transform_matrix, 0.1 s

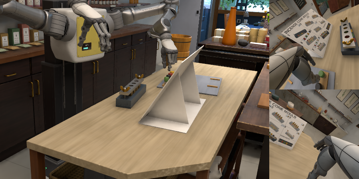R 561 -450 1144, 0 0 -100, 100 0 0, 104, tips 9 -10 133, 25 112 135, 6 113 135, -11 113 131. L 526 155 954, 0 -1 -100, -86 52 -1, 21, tips 14 -25 134, 17 -76 136, 7 -47 80, -11 -43 72. Base. Camera 1300 -1254 1337, -54 78 -31, 81 58 4
right matrix: -0.004 1.000 -0.002 0.561 1.000 0.004 0.000 -0.450 0.000 -0.002 -1.000 1.144; gripper: 0.104; thumb: 0.009 -0.010 0.133; index: 0.025 0.112 0.135; middle: 0.006 0.113 0.135; ring: -0.011 0.113 0.131
left matrix: -0.516 -0.857 0.003 0.526 -0.857 0.516 -0.006 0.155 0.003 -0.005 -1.000 0.954; gripper: 0.021; thumb: 0.014 -0.025 0.134; index: 0.017 -0.076 0.136; middle: 0.007 -0.047 0.080; ring: -0.011 -0.043 0.072
base: 0.000 0.000 0.000

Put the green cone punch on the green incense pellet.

right matrix: -0.004 1.000 -0.003 0.561 1.000 0.004 -0.001 -0.451 0.000 -0.003 -1.000 1.144; middle: 0.007 0.113 0.135
left matrix: -0.489 -0.872 0.001 0.527 -0.872 0.489 -0.001 0.160 0.000 -0.001 -1.000 0.931; thumb: 0.015 -0.025 0.134; middle: 0.007 -0.047 0.081
base: 0.000 0.000 0.001
